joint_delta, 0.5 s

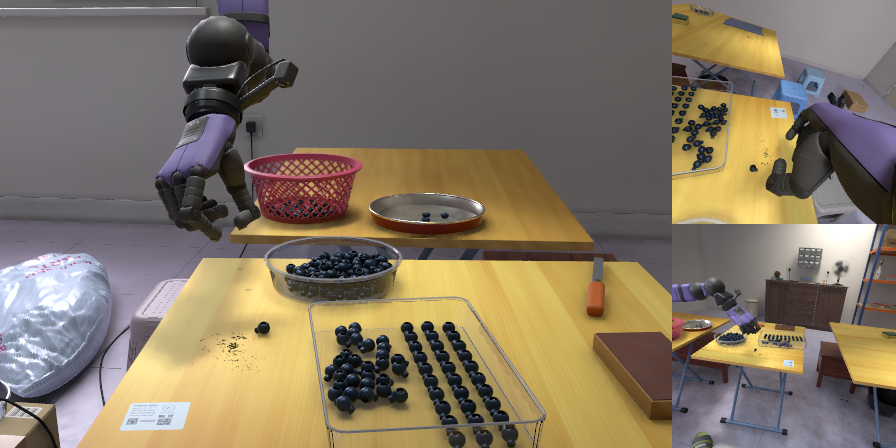R joints -12 16 91 13 -65 26, 590 122 655, 12 33 -94, 94 -35 0, 15, tips 17 24 104, 17 72 106, 6 37 87, -9 31 78, -19 32 70. Torso joints 88. Camera 1341 335 892, -95 -13 -28, -13 99 -1

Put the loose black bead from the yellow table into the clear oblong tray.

R498503514512484489501t500500500i499500500m500499500l500500500 T451
